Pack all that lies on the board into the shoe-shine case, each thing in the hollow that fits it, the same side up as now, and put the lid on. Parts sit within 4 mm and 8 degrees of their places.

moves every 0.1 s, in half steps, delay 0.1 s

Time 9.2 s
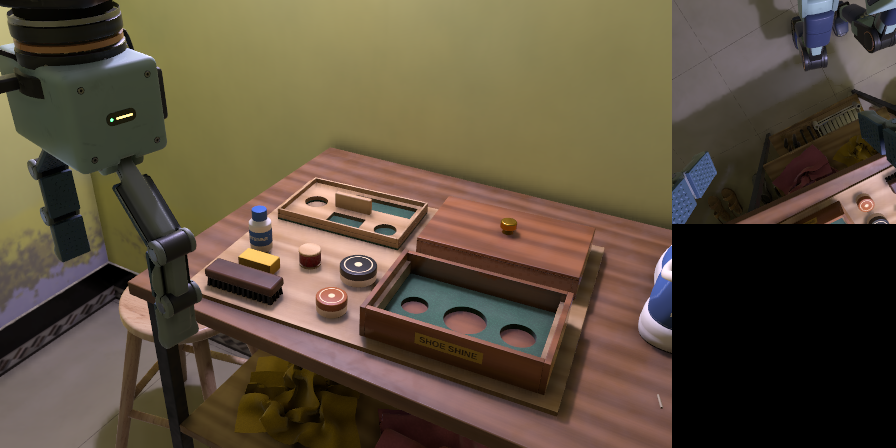C530 R461571350501600500428501570138e378472356

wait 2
Re498502486
Re496504477
Re499504476
Re499504474
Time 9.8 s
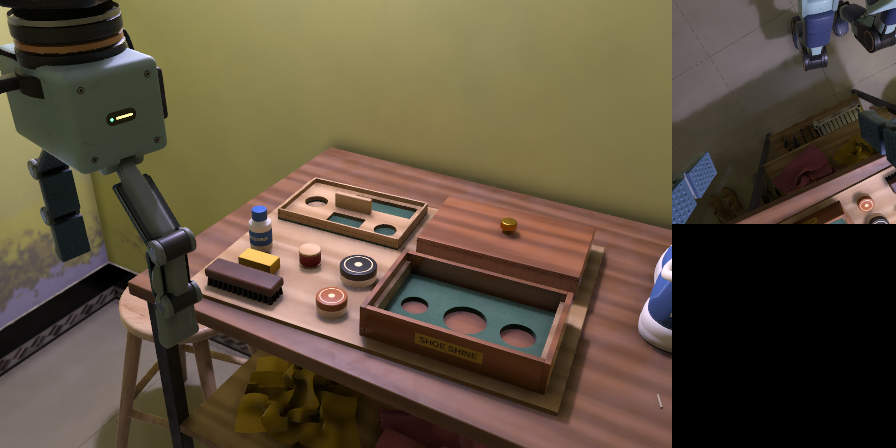C530 R461571350501600500428501570138e378472353

hold
Re499502488
hold
hold
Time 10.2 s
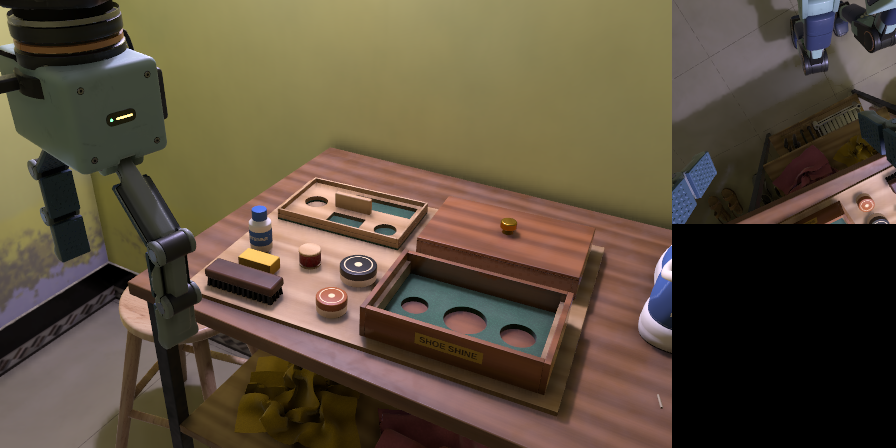C530 R461571350501600500429500570138e378473349

hold
B503497500
B508492500
B514486500
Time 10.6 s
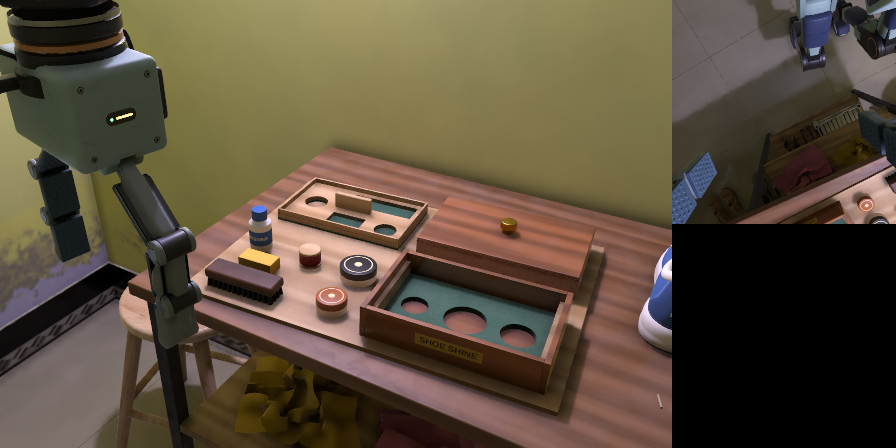C530 R461571350501600500429501570138e378473349

B520480501
B524475501
B528472501
B531469500
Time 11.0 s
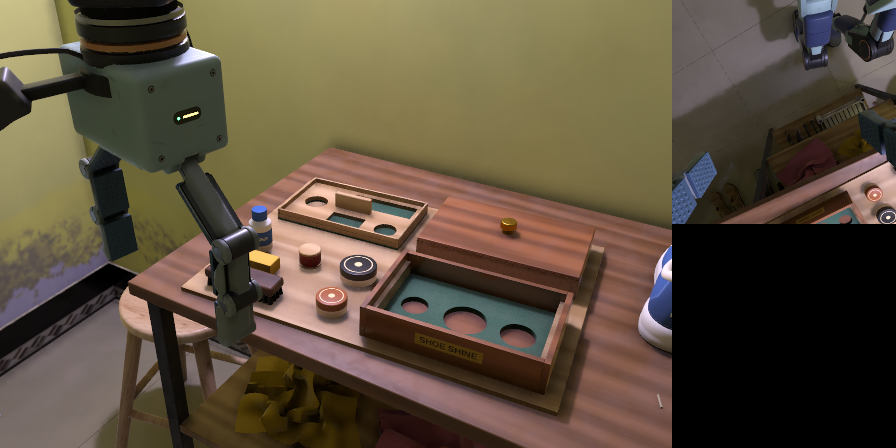C530 R473571350501600500428501570138e390473349

B534466500
B534465501
B535465501
B534466501
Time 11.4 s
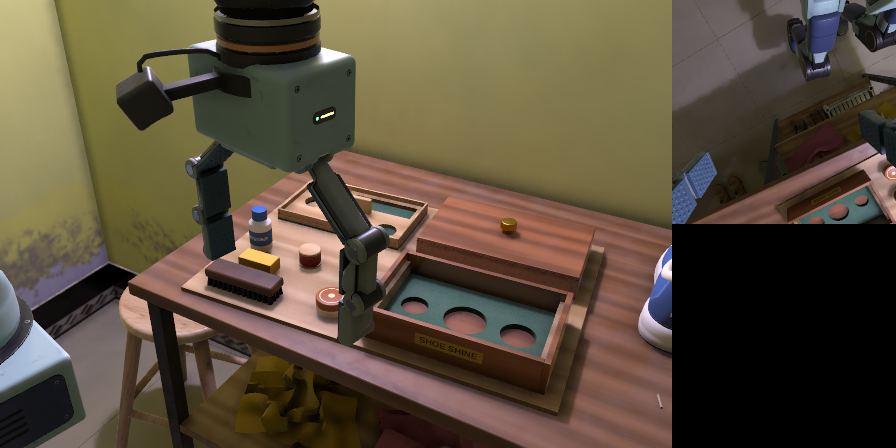C530 R494571350501600500428501570138e410473349

B532468501
B529471501
B526474500
B522478500
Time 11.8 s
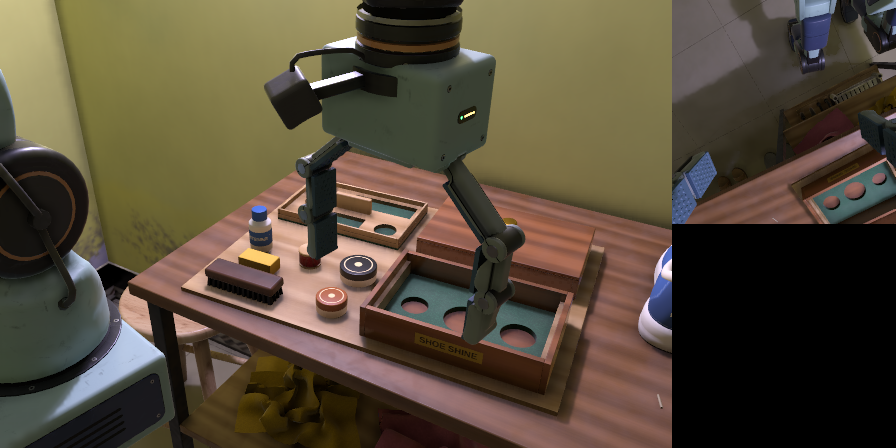C530 R514571351501600500428500569138e431473350

B516483500
B511489501
B506495500
hold
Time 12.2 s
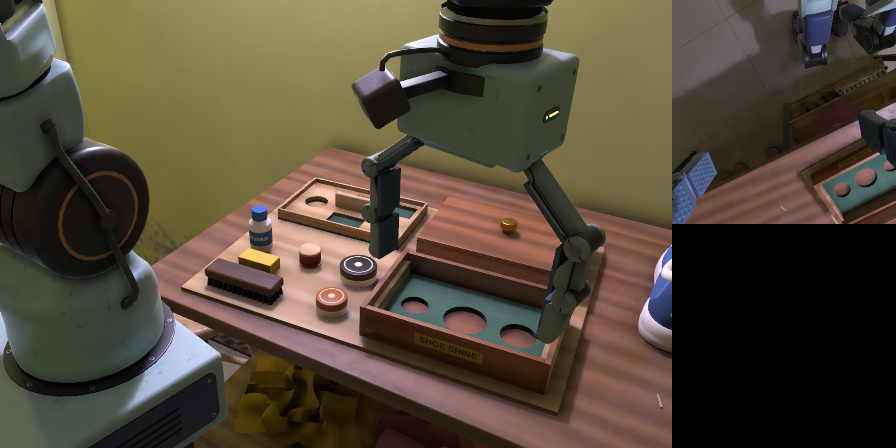C530 R525572351501600500428500569138e442473350

hold
hold
hold
R500500504500500500460
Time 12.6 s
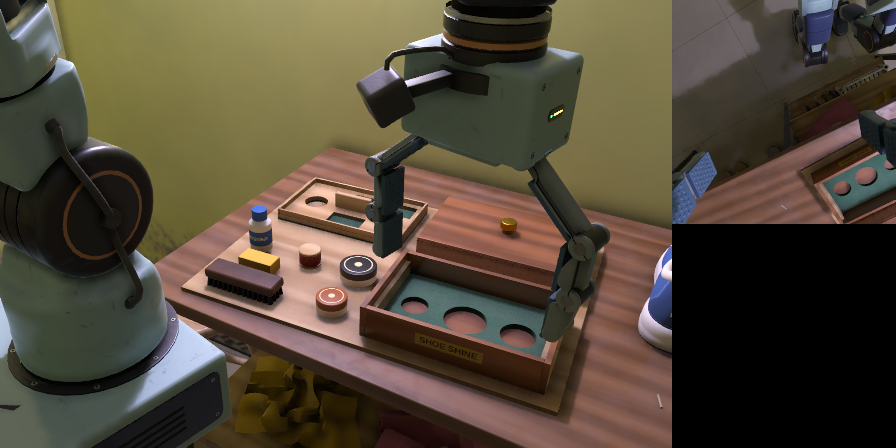C530 R526571351501600500428500569138e442473350

R494502519500504500460
R488506539500510500460
R482514558500516500460
R476524574500518500460
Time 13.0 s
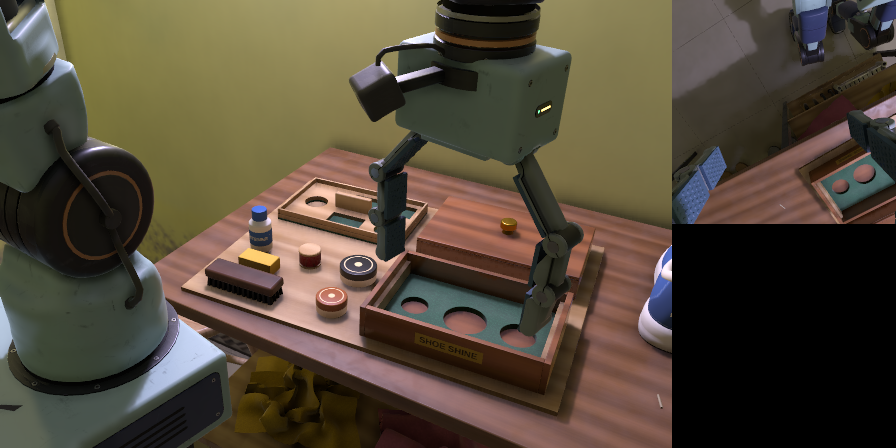C530 R524572356501600500431501572116e441473350

R473536582500520500460
R473546586502522500472
R475552586502522500500
R473556584502520500500
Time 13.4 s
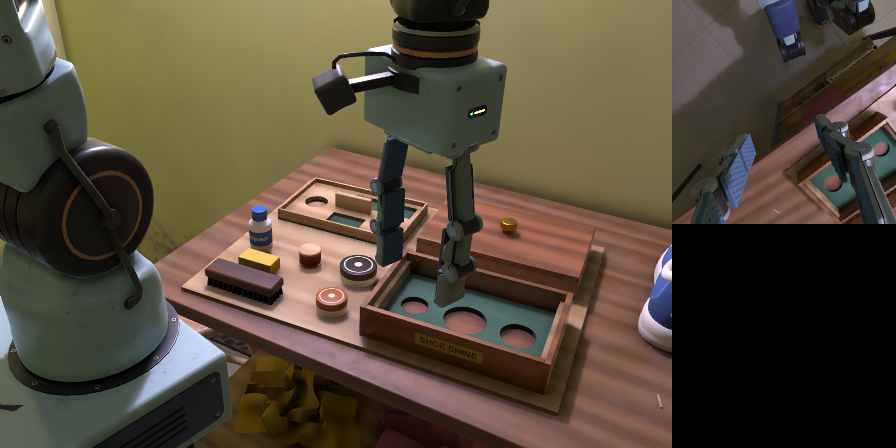C530 R519580374501600500443501582060e442473352

R473558582502520500500
R475560580502520500500
R477562578500520500500
R477564578502518500500
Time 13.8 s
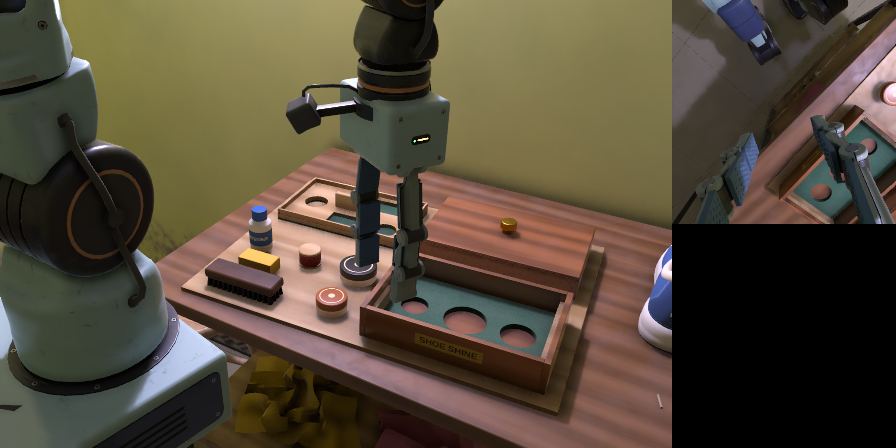C530 R513593392500600499456501590060e448471363

R475564578502518500500
R478564576502520498500
R477566578502520498500
R477564578502518500500
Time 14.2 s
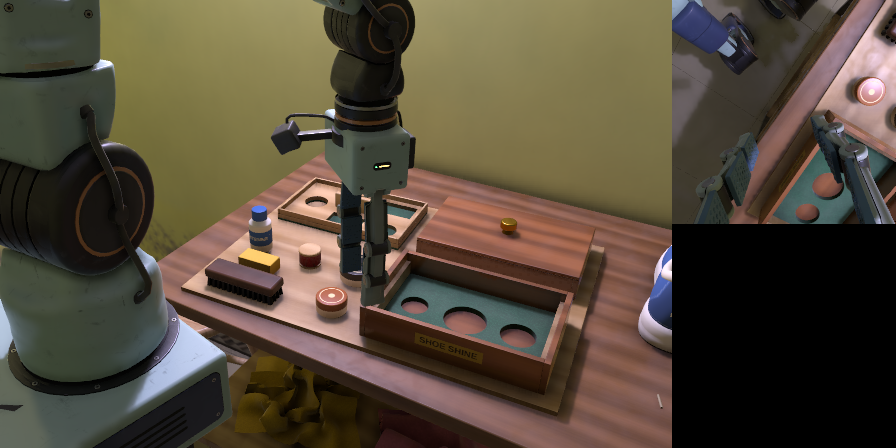C530 R508607409500600499470501595060e457473380

R477562578502518500500
R479560578502518498500
R480554574502518498500
R483544567502516498500
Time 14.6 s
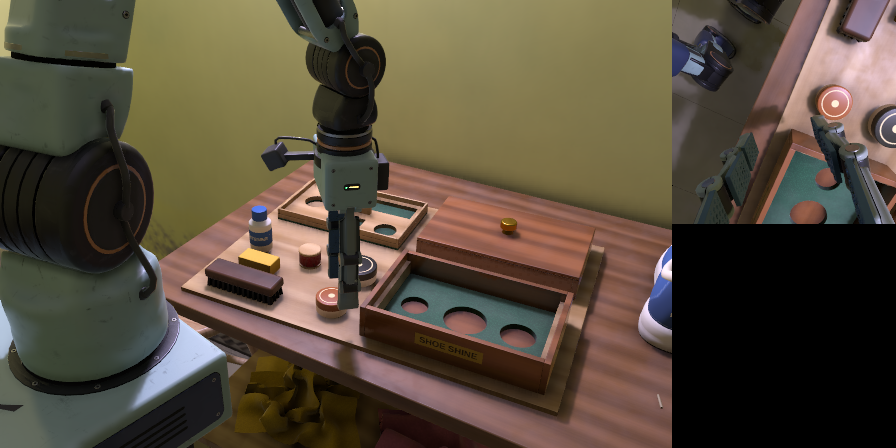C530 R502621426500600499484501599060e462479400

R486530551502512500500
R490518535502508500500
R496508520e494508515
hold
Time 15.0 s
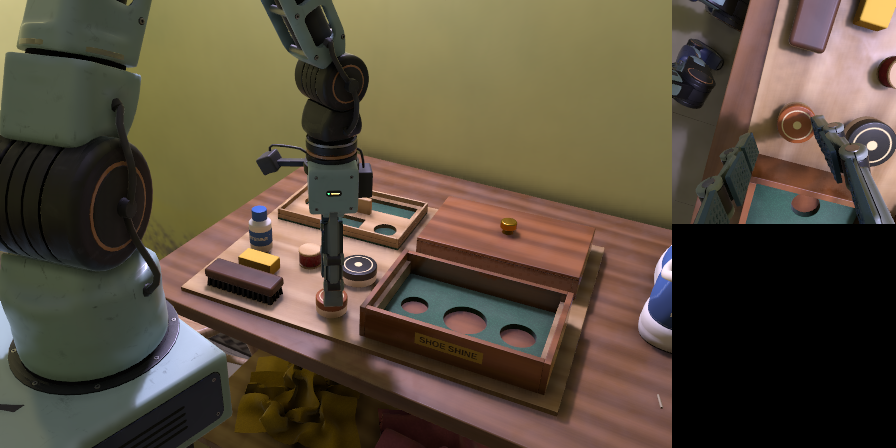C530 R499629438500600499494501600060e463484411

hold
hold
R503516508502500500500
R504532515502500498500
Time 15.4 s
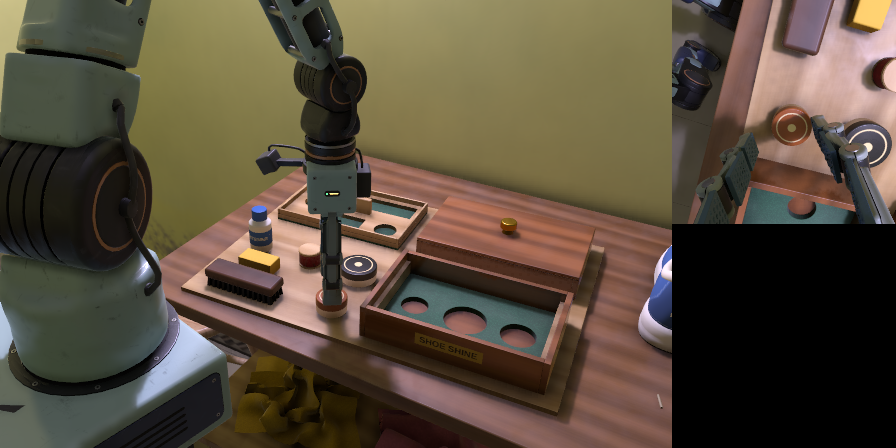C530 R499629439500600500494500600060e462484411

R505532513
R502524504
R500516500
R500512500
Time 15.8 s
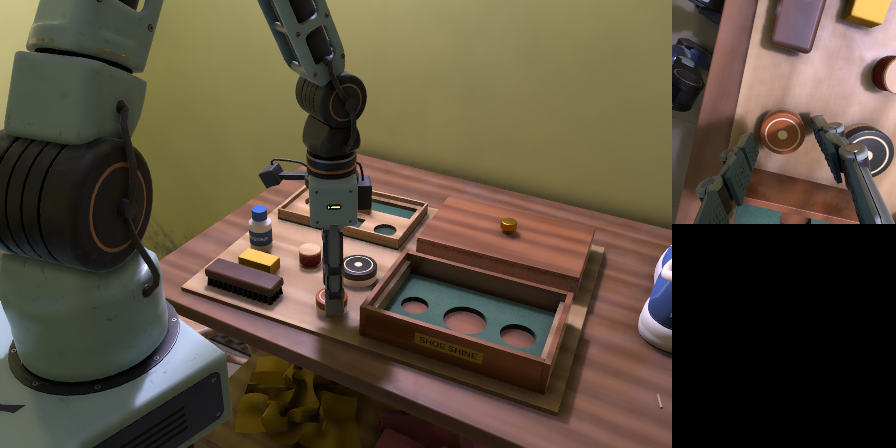C530 R500635441501600500494500600060e466488416

hold
hold
hold
R500500500500500500460
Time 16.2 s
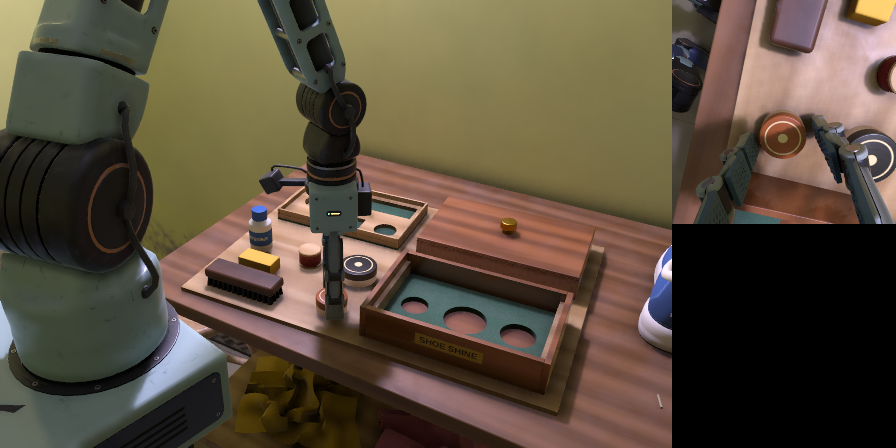C530 R500637441501600501494499600060e467489417

R500500500500500500460
R500500500500500500460
R500500500500500500460
R500500500500500500490
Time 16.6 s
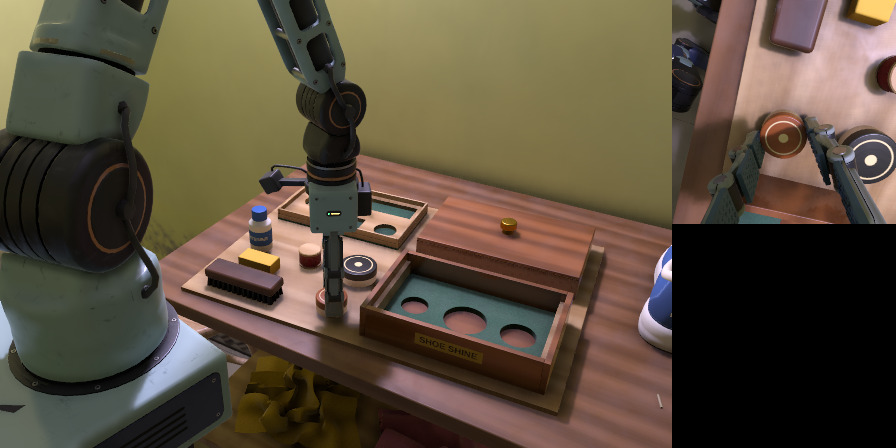C530 R500637441501600501494499600045e467489417

R500500500500500500490
R500500500500500500490
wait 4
R500488500
R500470500
R504450498
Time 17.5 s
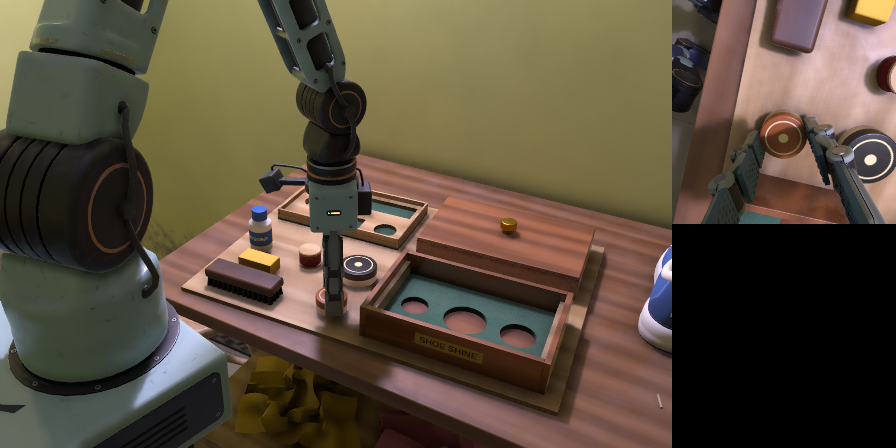C530 R500636441501600501494499600044e466488416

R510436497
R531428491
R554432484
R577458474
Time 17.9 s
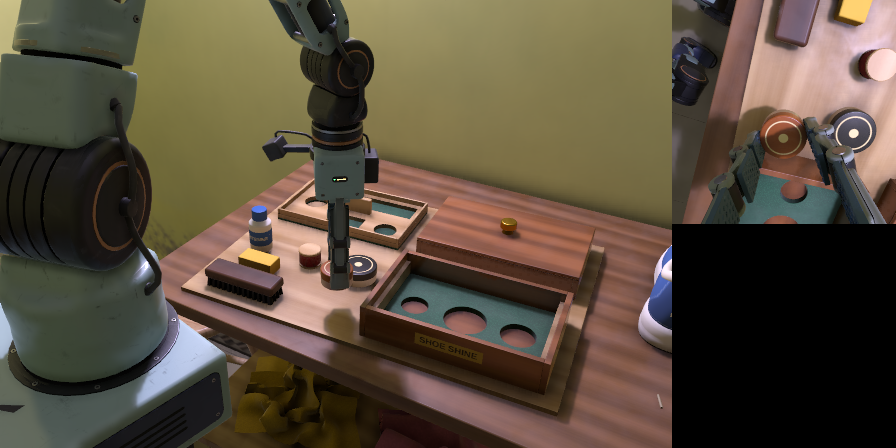C530 R503622440501600501494499600044e461482407

R594488470
R596512470500502500500
R596522470
R596528470
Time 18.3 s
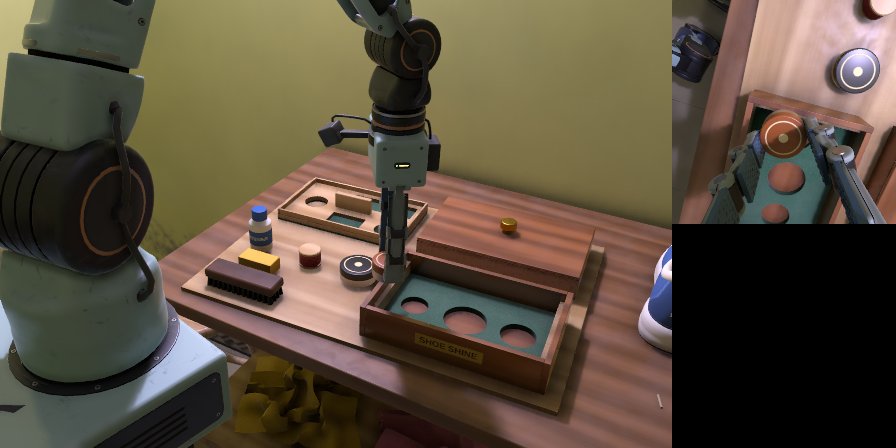C530 R522618434500600501495499600044e469483406

R594532470
R594532470
R594528470
R585522473
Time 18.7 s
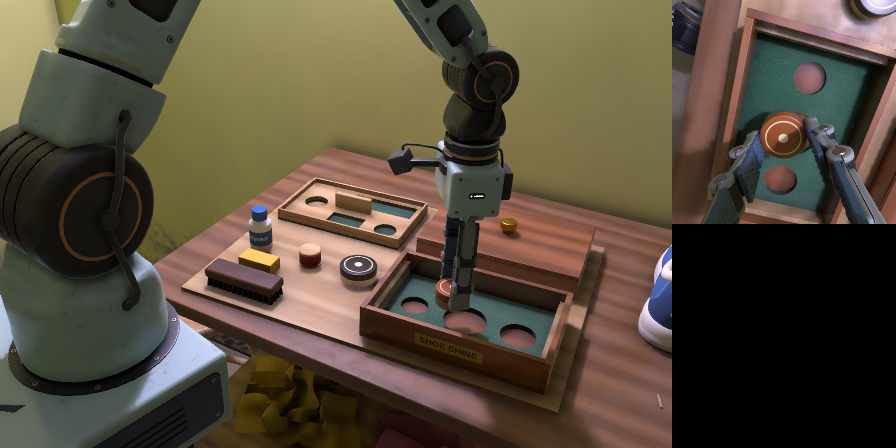C530 R543625427500600501495499600044e485492409

R573516476
R556508482498502498500
R538502488
R519500494500500498500
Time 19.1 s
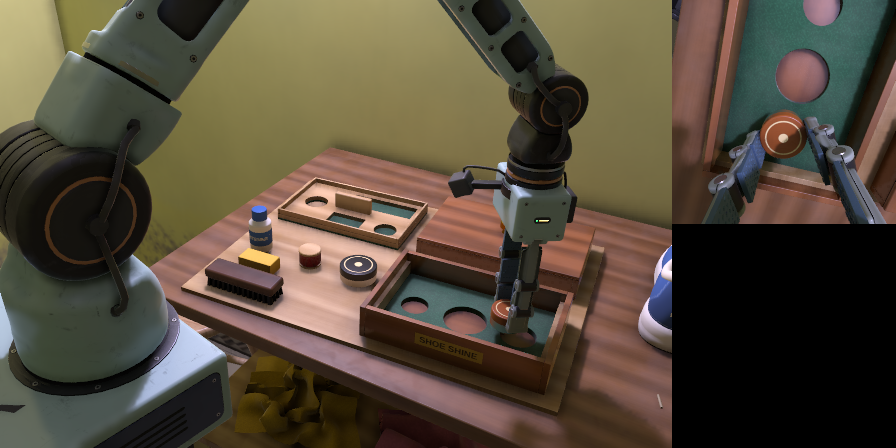C530 R560628422500600500496500600044e496499409

R506500499
hold
hold
R502514504
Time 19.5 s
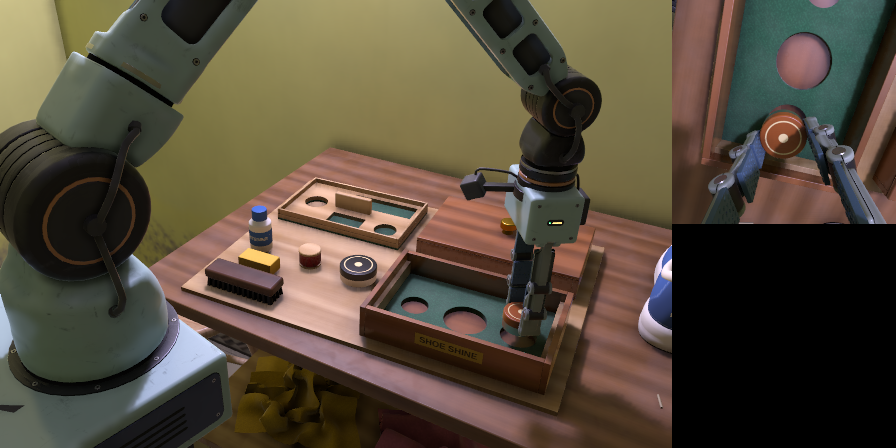C530 R562628421501600500496500600044e497500409

R503528506500498502500
R504530504
R502520500500500500500
R500514500
